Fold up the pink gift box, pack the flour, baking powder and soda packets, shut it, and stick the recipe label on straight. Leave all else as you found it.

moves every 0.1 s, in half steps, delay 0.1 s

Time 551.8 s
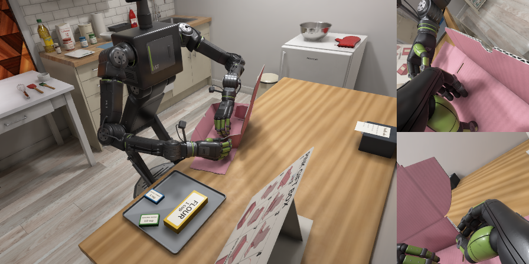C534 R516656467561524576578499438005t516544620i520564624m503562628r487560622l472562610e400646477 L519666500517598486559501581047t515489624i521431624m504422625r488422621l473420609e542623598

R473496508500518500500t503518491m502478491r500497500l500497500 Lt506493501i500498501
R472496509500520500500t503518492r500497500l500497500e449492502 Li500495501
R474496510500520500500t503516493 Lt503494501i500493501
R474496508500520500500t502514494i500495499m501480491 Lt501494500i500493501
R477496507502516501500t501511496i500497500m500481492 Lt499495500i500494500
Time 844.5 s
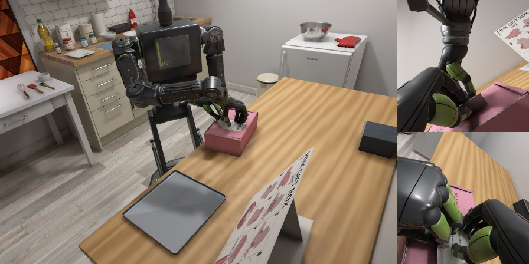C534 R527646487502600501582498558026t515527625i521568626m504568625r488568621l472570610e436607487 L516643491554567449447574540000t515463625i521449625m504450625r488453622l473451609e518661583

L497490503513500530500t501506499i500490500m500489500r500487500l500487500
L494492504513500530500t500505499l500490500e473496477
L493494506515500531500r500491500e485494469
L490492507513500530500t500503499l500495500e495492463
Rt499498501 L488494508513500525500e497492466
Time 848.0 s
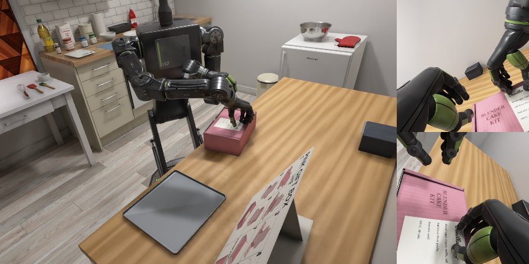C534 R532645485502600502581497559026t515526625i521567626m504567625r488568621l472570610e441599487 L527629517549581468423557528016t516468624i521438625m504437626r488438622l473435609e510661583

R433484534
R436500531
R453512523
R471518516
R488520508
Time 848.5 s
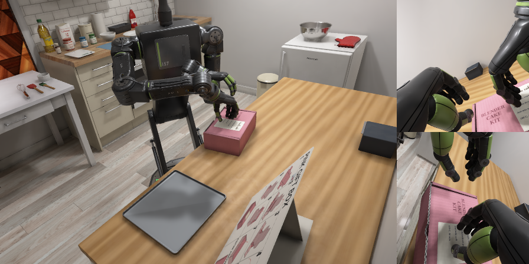C534 R518643492503600502581496559026t515526625i521567626m504567625r488568621l472570610e424601482 L526629517549581468423557528016t516468624i521438625m504437626r488438622l473435609e510661583

R497518503
R498516504
R498512504
Rt500500499
R499504502t501500499
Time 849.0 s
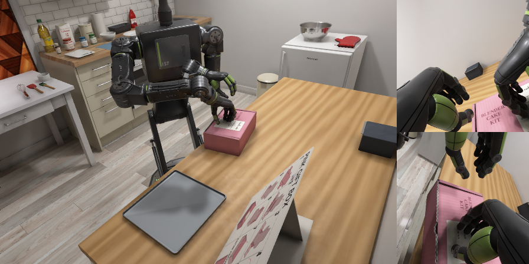C534 R516647493503600502581496559026t514526625i521567626m504567625r488568621l472570610e422603482 L526629517549581468423557528016t516468624i521438625m504437626r488438622l473435609e510661583

R499492502e499490497
R499476502t501500500
R498464499
R498468499
hold
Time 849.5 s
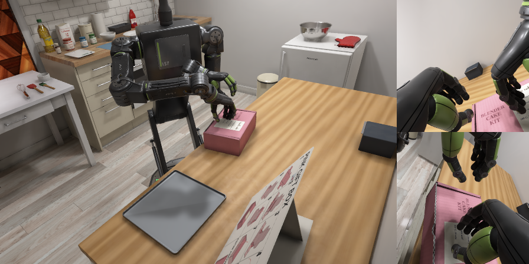C534 R516643493503600502581496559026t515526624i521567626m504567625r488568621l472570610e422600481 L526629517549581468423557528016t516468624i521438625m504437626r488438622l473435609e510661583

R499494502
hold
R499498502
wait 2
L496498505
hold
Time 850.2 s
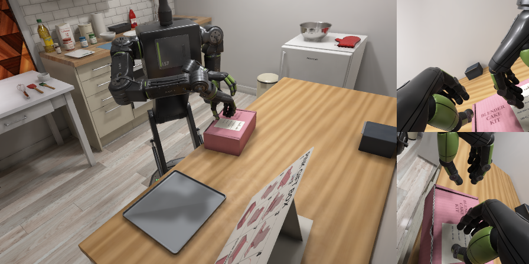C534 R516641493503600502581496559026t515526624i521567626m504567625r488568621l472570610e422600481 L526629517549581468423557528016t516468624i521438625m504437626r488438622l473435609e510661583

hold
hold
R485464478t500487500i500513500m500513500r500512500l501511500 L500488509500494496500t499513500i500487500m500488499r500491499l500489500e509500484
R467434455t500482501i500519500m500515501r500516500l500515500 L503478519499490493500t499524501i500478501m500480500r500477500l499480500e507498479
R448438435m500516500r500516500l501513500 L501476522496488494500t500521500i500479500e502498481
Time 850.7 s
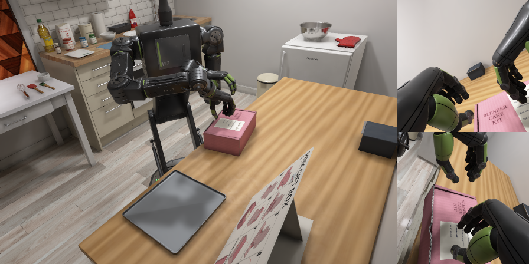C534 R514636489503600502581496559038t515521624i521573626m504574625r487574622l472576610e422598481 L526628518551580469424559526028t515474624i521431625m504432625r487433622l473429610e510661582

R434462432t500491500 L499476522498488495500t500513500m500487500r500485500l501490500e505496478
R427474428l500504500 L499476522499488493500l501497500e505496478
R427474427 L501476522499488493500l501497500
R427476427 L504476521496488494500
R427476428l500501499 L504478521496490494500
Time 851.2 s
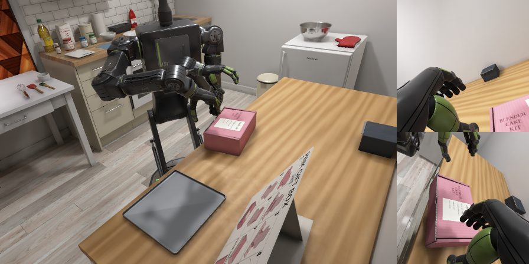C534 R496627470503600503581496559062t515508624i521586626m504586625r487586622l472588610e409593479 L527621524559576473425564516062t515492625i521415625m504415625r487414622l473413610e511660577

R428476429l500500499e470482500 L502486514500494496500
R433478433e476480500
R459486460l500500499
R488494488l500500499
R501498503l500500499 L501500503
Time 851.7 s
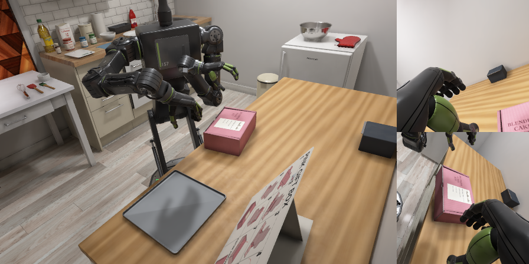C534 R480622454503600503581496559063t515508624i521586626m504586625r487586622l474584611e402589478 L527619526562574475426566513062t515492625i521415625m504415625r487414622l473412610e510660576

Rl499505498
hold
hold
R502498501
hold
R503498503l500500499
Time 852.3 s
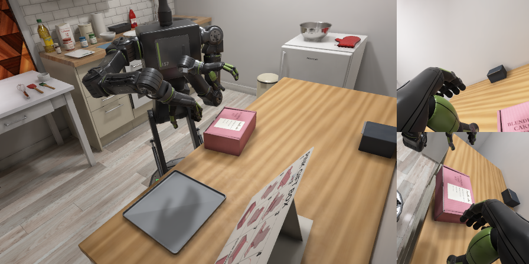C534 R480622454503600503581496559063t515508624i521586626m504586625r487586622l474584610e402589478 L527619526562574475426566513062t515492625i521415625m504415625r487414622l473412610e510660576

hold
hold
Rl498506498
hold
hold
hold
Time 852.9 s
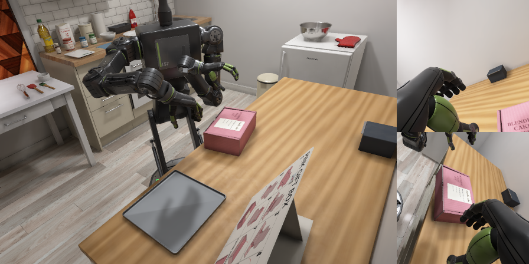C534 R480622454503600503581496559063t515508624i521586626m504586625r487586622l474583611e402589478 L527619526562574475426566513062t515492625i521415625m504415625r487414622l473412610e510660576

hold
hold
hold
hold
hold
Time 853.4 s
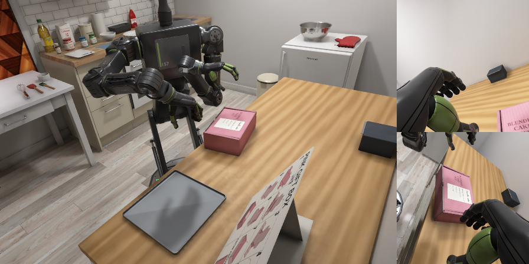C534 R480623454503600503581496559063t515508624i521586626m504586625r487586622l473584611e402589478 L527619526562574475426566513062t515492625i521415625m504415625r487414622l473412610e510660576

hold
hold
hold
hold
hold
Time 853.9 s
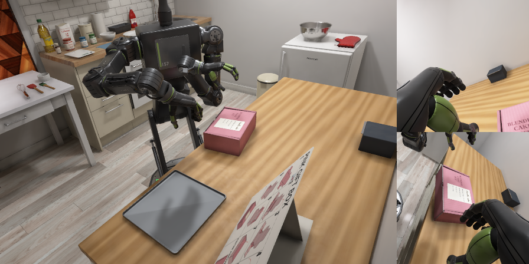C534 R480623454503600503581496559063t515508624i521586626m504586625r487586622l473584611e402589478 L527619526562574475426566513062t515492625i521415625m504415625r487414622l473412610e510660576

done
